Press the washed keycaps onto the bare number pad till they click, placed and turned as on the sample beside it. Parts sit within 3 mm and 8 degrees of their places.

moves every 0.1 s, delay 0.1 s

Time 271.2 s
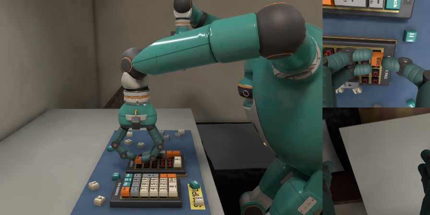C514 R521530551500600500489500401126t500425646i512574647m488574647e547484619 L486572414500600500400500501011t500516630i512487631m488487631e551498380

L500504500i500501500
Lt500501499i500499500m500499500
Lt500502500i500497500m500497500
Lt500504500i500496500m500496500
Li500495500m500496500
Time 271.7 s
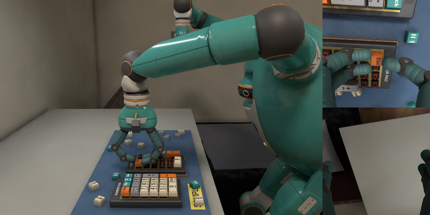C514 R521530551500600500489500401126t500425646i512574647m488574647e547484619 L486574414500600500400500501014t500517629i512485631m488485631e550498380

Li500497500m500497500
hold
L501499500500500499500
L502495500500500496500
L504491500500500492500
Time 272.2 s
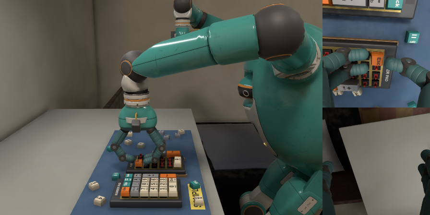C514 R521530551500600500489500401126t500425646i512574647m488574647e547484619 L487573414501600500400501501021t500519629i512482631m488482631e550498380

L513491500499500487500
L521494500499500483500
L520496500500499481500
L514497500500499481500e483503511
L507502500500500488500
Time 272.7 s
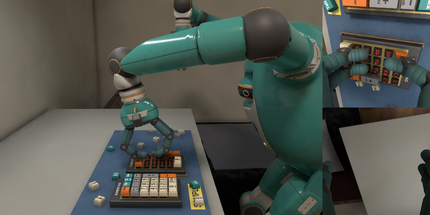C514 R521530551500600500489500401126t500425646i512574647m488574647e547484619 L495570414529596500404529500021t500520629i512482631m488482631e545499383

L501507500
L500512499
L499516500t500501501
L500516499t500502503
Lt500505505
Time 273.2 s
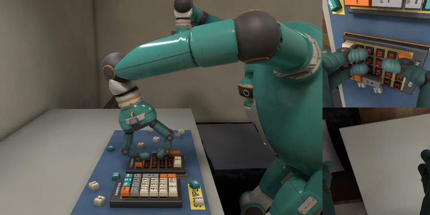C514 R522530551500600500489500401126t500425646i512574647m488574647e547484619 L495571415533594500406533500016t500515625i512482631m488482631e542500385

Lt500507506
Lt500509507
L503511499t500510507
L503501499t500511507
L504491498500502497500t500512507
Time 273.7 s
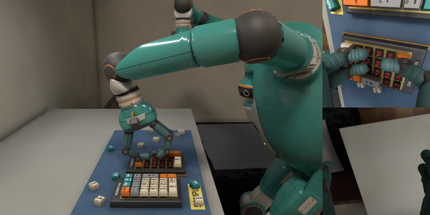C514 R522530551500600500489500401126t500425646i512574647m488574647e547485619 L496571415532595500405532501017t500516628i512482631m488482631e542500385

L508489494502509505500t500510505
L516491489505519514500t500501500
L527496481507531521500t500495497
L534500475506540523500t500494496
L535506474505544515500
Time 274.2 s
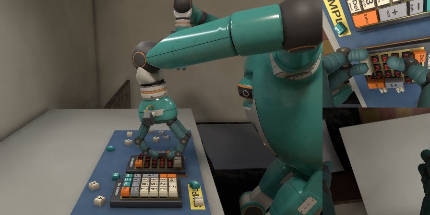C514 R521530551500600500489500401126t500425646i512574647m488574647e547484619 L504568408509600499407509536024t500522632i512482631m488482631e559495377

L533512475503543505500
L525516479501536500500
L518515485500526499500e516498499
L510509492500514499500e509503498
L503502498500504500500e503502499
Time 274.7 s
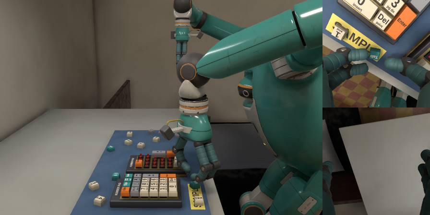C514 R521530551500600500489500401126t500425646i512574647m488574647e547484619 L518574397500600500447500585021t500520630i512482631m488482631e582488373

L500500500
hold
L500502500
L500508501
L500514502
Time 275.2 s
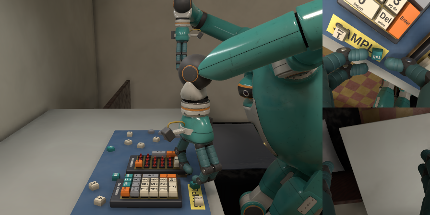C514 R521530551500600500489500401126t500425646i512574647m488574647e547484619 L518575397500600500448500586021t500520630i512482631m488482631e583489373

L500512501
L500508500t500497500i500504500m500504500
L501504500500499500500t500496500i500505500m500505500
Lt500496500i500505500m500505500
Lt500496500i500505500m500505500
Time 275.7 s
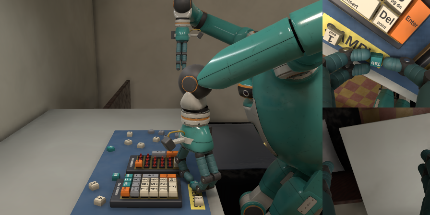C514 R521530551500600500489500401126t500425646i512574647m488574647e547484619 L518580397500600500448500585015t500517630i512485631m488485631e581489373

Lt500496500i500505500m500505500
Lt500501500i500501500m500501500
Lt500499498i500502498m500502498
Lt500497497i500503498m500503498
L499499500i500502498
L500494500t500496498i500503499m500504499
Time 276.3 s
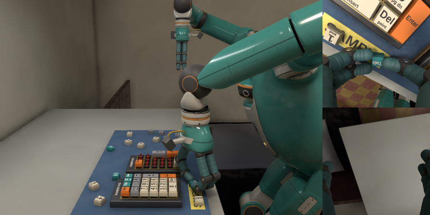C514 R521530551500600500489500401126t500425646i512574647m488574647e547484619 L518580397500600500448500585012t500516630i512488631m488487631e581489373

L499488501500499500500
L496483503500491500500m500504498
L491479506500480500500
L486478509500468500500
L481481512499459500500
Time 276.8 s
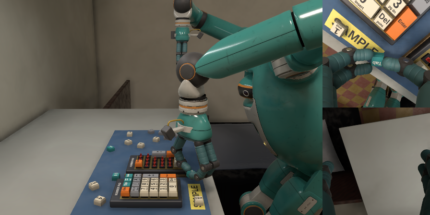C514 R521530551500600500489500401126t500425646i512574647m488574647e547484619 L516573399500600500435500576012t500516630i512488631m488487631e582489373

L479487514499454500500
L478492515500450501500
L478497515500449501500
L478500515500450501500
L479501515499450500500
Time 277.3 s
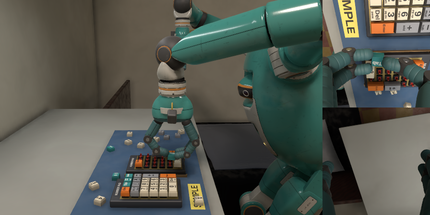C514 R521530551500600500489500401126t500425646i512574647m488574647e547484619 L505566406500600500400500500011t500516630i512488631m488488631e571491374

L479500515499449500500
L478500515500449501500
L478501515500449501500e477505508
L479504514500452501500e478503509
L481507513500455501500
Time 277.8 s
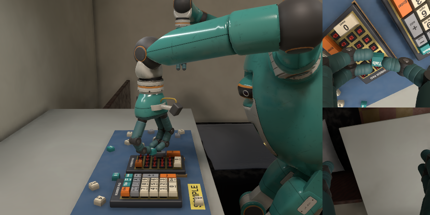C514 R521530551500600500489500401126t500425646i512574647m488574647e547484619 L493566414500600500443500418011t500516630i512488631m488488631e557495378

L485508511500463500500
L489505507500474500500
L494503503499486501500
L499501501
L501500501500500500500
